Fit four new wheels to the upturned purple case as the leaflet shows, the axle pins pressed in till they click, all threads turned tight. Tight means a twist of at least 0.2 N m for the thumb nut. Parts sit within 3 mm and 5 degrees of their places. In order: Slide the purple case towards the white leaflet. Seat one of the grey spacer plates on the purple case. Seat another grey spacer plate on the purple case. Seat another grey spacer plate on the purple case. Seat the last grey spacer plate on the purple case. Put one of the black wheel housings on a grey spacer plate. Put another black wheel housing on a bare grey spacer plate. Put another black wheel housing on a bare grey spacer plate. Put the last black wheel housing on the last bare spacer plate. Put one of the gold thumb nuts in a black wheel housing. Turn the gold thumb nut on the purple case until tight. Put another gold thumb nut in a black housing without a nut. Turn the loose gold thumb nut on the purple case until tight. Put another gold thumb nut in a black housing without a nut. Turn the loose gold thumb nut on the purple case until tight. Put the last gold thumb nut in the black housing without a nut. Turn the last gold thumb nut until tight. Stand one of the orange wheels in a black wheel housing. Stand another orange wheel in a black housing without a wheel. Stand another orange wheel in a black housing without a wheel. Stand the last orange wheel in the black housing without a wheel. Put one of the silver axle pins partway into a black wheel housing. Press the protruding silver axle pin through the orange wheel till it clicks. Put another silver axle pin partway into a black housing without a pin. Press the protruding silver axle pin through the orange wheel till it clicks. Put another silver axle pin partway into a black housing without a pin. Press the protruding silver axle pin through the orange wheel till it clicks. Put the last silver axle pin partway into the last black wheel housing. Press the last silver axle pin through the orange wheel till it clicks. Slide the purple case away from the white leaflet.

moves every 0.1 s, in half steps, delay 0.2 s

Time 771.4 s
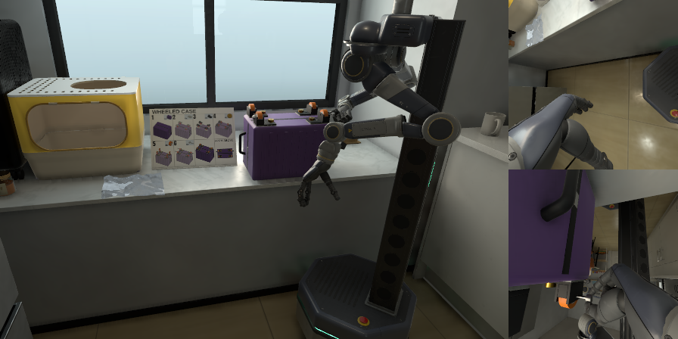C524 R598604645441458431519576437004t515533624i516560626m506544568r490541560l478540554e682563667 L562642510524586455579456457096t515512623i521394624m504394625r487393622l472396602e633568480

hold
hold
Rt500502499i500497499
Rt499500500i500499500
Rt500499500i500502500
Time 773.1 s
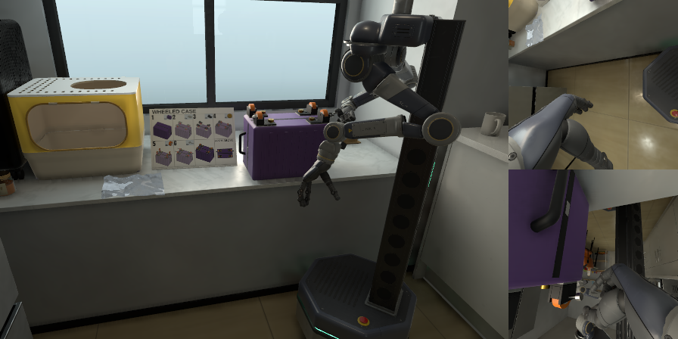C524 R604605649441458431519576437018t515524624i515570625m507544573r490541565l478540558e684562666 L562642510524586455579456457096t515512623i521394624m504394625r487393622l472396602e633568480

hold
R499498497e497494505
R499488497e497484505 L501490498e500490500
R500472500e498472503 L498474499e500474500
R500458500e499460502 L499458497e500460500
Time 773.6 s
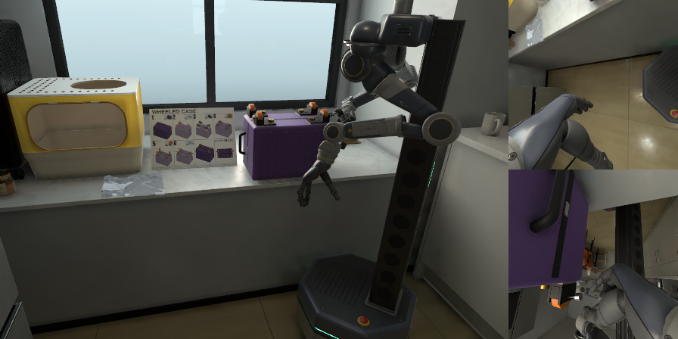C524 R604605649441458431519576437017t515524624i515569625m507544574r490540566l479539559e684561666 L562642510524586455579456457096t515512623i521394624m504394625r487393622l472396602e633567480

R501452498e502454501 L501452498e500456500
R499452497e503456499 L501454498e501458498
R499460497e500462500 L500460500e500460500
R501476498e496472500 L498476499e499468502
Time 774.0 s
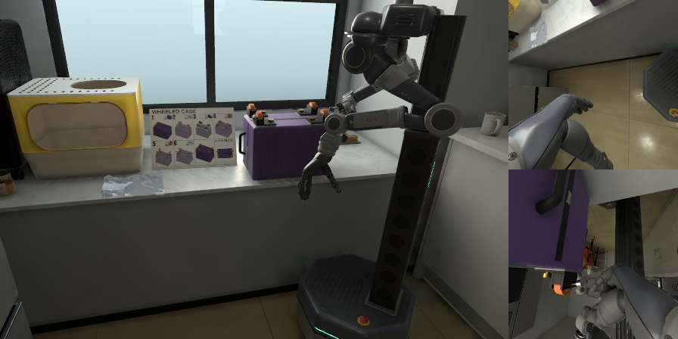C524 R604596649441458431519576437017t515524624i515569625m507544574r490540566l479539559e684551666 L562632510524586455579456457096t515512623i521394624m504394625r487393622l472396602e633558479

R501492498
hold
L501500498
hold
